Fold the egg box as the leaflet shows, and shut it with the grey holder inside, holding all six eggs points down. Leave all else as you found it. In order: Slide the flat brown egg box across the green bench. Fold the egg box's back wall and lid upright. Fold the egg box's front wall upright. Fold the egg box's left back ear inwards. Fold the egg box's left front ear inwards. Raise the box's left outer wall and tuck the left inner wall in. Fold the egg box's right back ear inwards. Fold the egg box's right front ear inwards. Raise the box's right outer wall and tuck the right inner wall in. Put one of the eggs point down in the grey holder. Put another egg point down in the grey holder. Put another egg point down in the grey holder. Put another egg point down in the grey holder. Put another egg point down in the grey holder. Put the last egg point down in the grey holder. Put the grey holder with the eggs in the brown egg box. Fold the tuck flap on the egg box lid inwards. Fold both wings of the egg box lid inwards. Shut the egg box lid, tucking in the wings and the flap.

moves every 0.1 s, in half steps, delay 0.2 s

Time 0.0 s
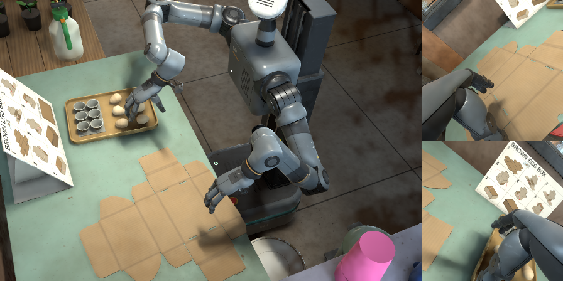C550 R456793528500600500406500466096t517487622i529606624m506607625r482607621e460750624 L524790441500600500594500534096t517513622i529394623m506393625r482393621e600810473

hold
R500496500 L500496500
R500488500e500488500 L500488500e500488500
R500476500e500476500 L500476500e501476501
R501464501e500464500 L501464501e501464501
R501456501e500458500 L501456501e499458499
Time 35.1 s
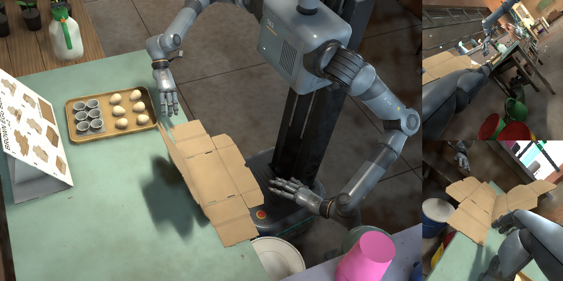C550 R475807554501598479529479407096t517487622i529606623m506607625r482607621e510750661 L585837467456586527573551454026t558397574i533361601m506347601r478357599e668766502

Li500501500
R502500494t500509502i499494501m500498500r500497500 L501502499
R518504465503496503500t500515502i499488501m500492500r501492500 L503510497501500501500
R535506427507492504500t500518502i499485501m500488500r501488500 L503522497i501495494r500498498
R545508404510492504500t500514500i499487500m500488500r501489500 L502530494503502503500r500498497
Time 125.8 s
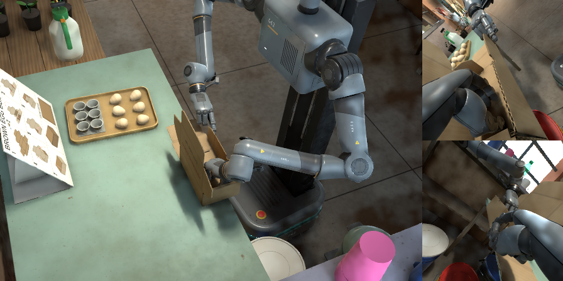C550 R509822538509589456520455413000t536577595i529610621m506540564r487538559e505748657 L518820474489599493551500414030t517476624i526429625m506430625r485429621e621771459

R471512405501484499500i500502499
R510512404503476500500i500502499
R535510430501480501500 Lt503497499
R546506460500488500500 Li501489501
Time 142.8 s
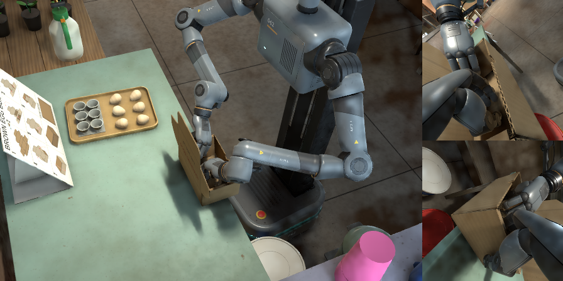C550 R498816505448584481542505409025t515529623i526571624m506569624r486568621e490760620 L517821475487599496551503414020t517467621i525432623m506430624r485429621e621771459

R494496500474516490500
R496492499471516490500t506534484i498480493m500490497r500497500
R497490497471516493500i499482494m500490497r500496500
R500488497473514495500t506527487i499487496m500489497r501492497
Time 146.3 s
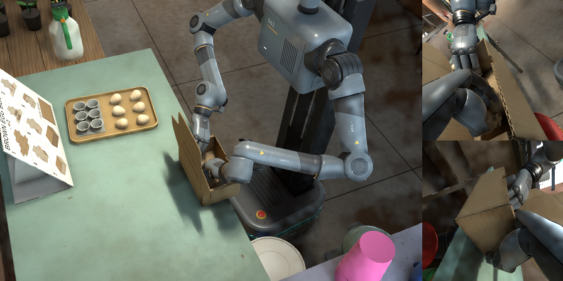C550 R498818506453583469526479406009t515537622i525561624m506564624r486568621e503772631 L517821474487599495551503414021t517468621i525433623m506430624r485429621e621771459

Rt502495501i500499501m500496500r500501500 Lt500508502
Rt502494502
Ri500498501m500498500
Ri500496500m500501500
Ri500495500
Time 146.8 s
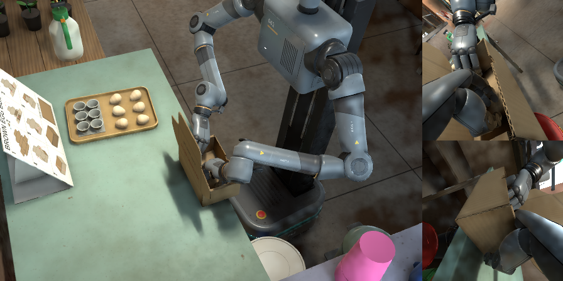C550 R498819506453583468527479406013t516532623i525560625m506562625r486568621e503772631 L517821474487599495551503414021t517469621i525433623m506430624r485429621e621771459

Ri499495500
Rt501513496i499493497m500495498r500498500
Rt503527489i499485493m500491496r500496499
Rt505538481i498478488m500487494r500494499
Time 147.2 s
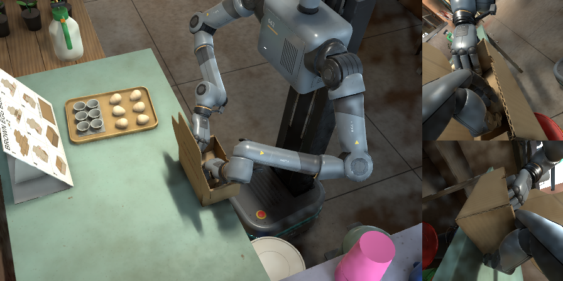C550 R498818506453583468527479406014t517531624i524558626m506564625r486568621e503772631 L517821474487599495551503414021t517469621i525433623m506430624r485429621e621771459

Rt505532483
Rr500495499
Rt506531484r500494498
hold
hold
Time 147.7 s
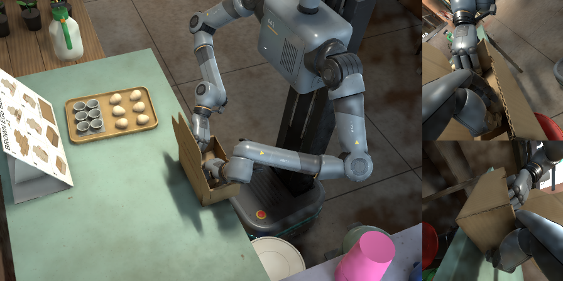C550 R498819506454583468527479406004t516538621i524556624m506561624r486566621e503771631 L517821474487599496551503414021t517469621i525433623m506430624r485429621e621771459

R493512502 L510490485
R493506502 L516446476
R493504502 L510406482
R492506503 L515398495t500502501i500499500
R485506502497498503500 L530418497506490500500
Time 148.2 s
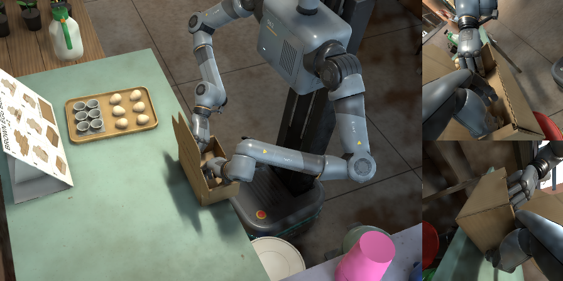C550 R498819506454583469527480406004t516538622i524556624m506561624r486565620e503771632 L519813471489599495552501414029t517476623i526430625m506430624r485429621e623769457

R475506502 L543444493514480499500
R466506502500496503500 L553464491521474500500
R466506502500496503500 L557470489523470501500
R462506504499496501500 L557476489521470500500
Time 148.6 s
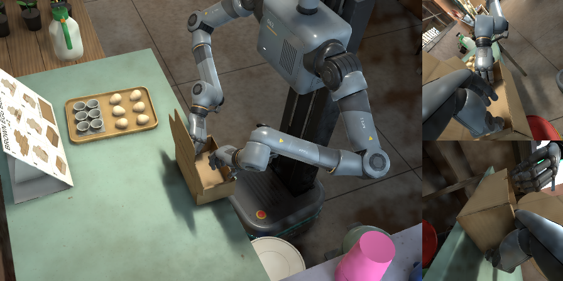C550 R494818506454583468528479406004t517538622i524556624m506560624r486564620e502770632 L526797471489599500560507420031t517477624i526429625m506430624r485429621e630763455

R456504504499494501500 L553480485521470500500
R446504503499492501500 L541494472520474499500
R436506503499490501500 L527508457517476499500
R432504501499490501500 L520516451516478500500
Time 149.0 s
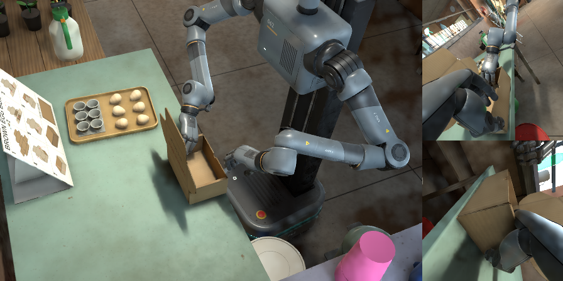C550 R486818506455583466532479408004t517538622i524556624m506560623r486564620e498765632 L538792468485598513576520438031t517477624i526429625m506430624r485429621e646761463

R428504503499490501500 L518518449516478500500
R428504503499490501500 L518518449516478500500
R434502503500490503500t506531483i498478489m500490496r500498500 L517516454516480500500
R456502501 L510510471510486501500
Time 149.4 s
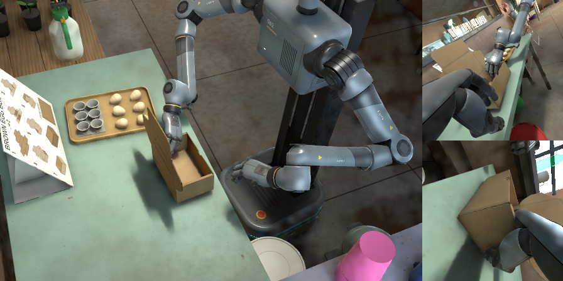C550 R472819507458583463539479410004t517538622i524557624m506560623r486563620e490756630 L543794458482596522585527454031t517477624i526429625m506430624r485429621e651763469

L504506490
hold
hold
Rt504524489i499483493m500493497 L506506484506494500500
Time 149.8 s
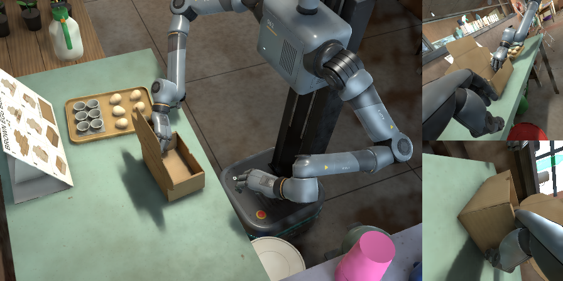C550 R465819507459583462542480412003t518538622i524557624m506560624r486563620e486748627 L545796453479594527588530463031t517477624i526429625m506430624r485429621e652765472

Rt501509497i500494498m500497499r500499500 L511510470510488501500
Rt500499500i500501500m500501500r500501500 L507508477507490501500
R501498501t500499500i500501500m500501500r500502500 L502504491
R513476512t500499500i500502500m500502500r500503500
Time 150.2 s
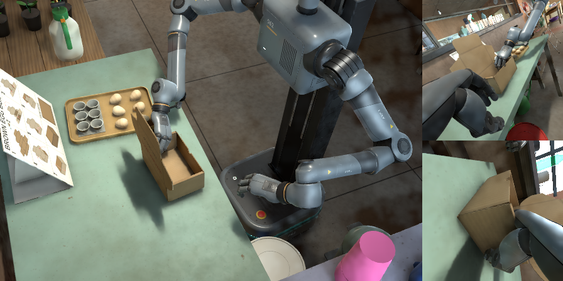C550 R465819507459583462542480412006t518537622i524558625m506560624r486563620e486749627 L546798450477593530590532469031t517477624i526429625m506430624r485429621e653766473

R527452524t500499500i500502500m500502500r500503500
R533436529t500495500i501507500m500506500r499506500
R534434530t500489500i501511500m500510500r499508500
R533436529t500488500m500507500r499510500
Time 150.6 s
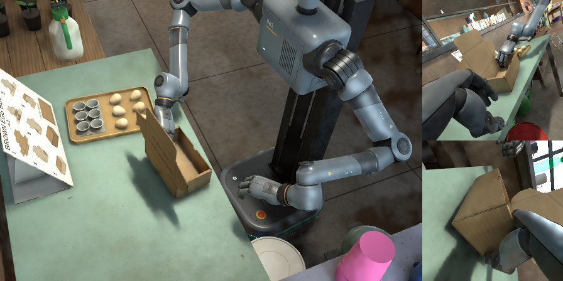C550 R468812510458582461542480412011t517533623i525560625m506563624r486567621e486746631 L546798449477593530590532470031t517477624i526429625m506430624r485429621e653766473

R529440531499500499500t500492501r500505500
R508446542502510489500t500498501r500499500
R488454556506522478500r500496500
R472458558507526474500r500495500
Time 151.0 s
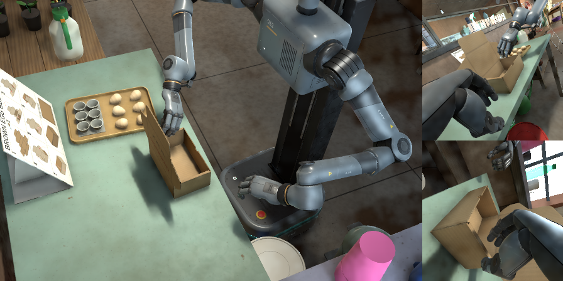C550 R475799517459583461541479411031t517522623i526570625m506570624r485576621e488737640 L546798449477593530590532469031t517477624i526429625m506430624r485429621e653766473

R465462555507528474500
R455462548508528475500
R446464543508526475500 L500500500
R440466541508526475500
